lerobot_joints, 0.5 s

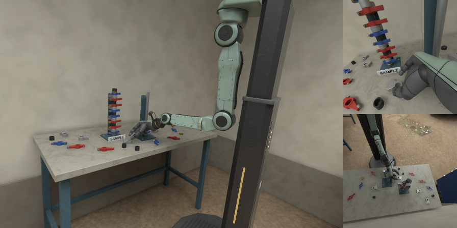R joints -4 -11 97 16 -29 43, 577 109 789, 39 63 -67, 85 -53 0, 26, tips 19 25 149, 20 88 149, 8 52 90, -13 48 80. Torso joints 684. Base. Camera -264 945 1205, 54 -81 -21, -82 -57 9
{"j1.pos": -3.5, "j2.pos": -11.0, "j3.pos": 96.5, "j4.pos": 15.9, "j5.pos": -29.1, "j6.pos": 42.6, "grip.pos": 23, "thumb_x.pos": 19.2, "thumb_y.pos": 25.0, "thumb_z.pos": 148.5, "index_x.pos": 19.7, "index_y.pos": 88.2, "index_z.pos": 149.5, "middle_x.pos": 8.0, "middle_y.pos": 52.4, "middle_z.pos": 89.7, "ring_x.pos": -13.5, "ring_y.pos": 48.5, "ring_z.pos": 79.7, "t1.pos": 684.1, "forward.pos": 0.0, "left.pos": 0.0, "turn_left.pos": 0.0}

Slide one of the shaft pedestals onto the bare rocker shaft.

{"j1.pos": -7.6, "j2.pos": -8.7, "j3.pos": 89.4, "j4.pos": 8.3, "j5.pos": -23.3, "j6.pos": 52.1, "grip.pos": 22, "thumb_x.pos": 19.4, "thumb_y.pos": 24.5, "thumb_z.pos": 148.5, "index_x.pos": 19.5, "index_y.pos": 88.1, "index_z.pos": 149.4, "middle_x.pos": 7.9, "middle_y.pos": 52.5, "middle_z.pos": 89.9, "ring_x.pos": -13.5, "ring_y.pos": 48.6, "ring_z.pos": 79.6, "t1.pos": 684.2, "forward.pos": 0.0, "left.pos": 0.0, "turn_left.pos": 0.0}
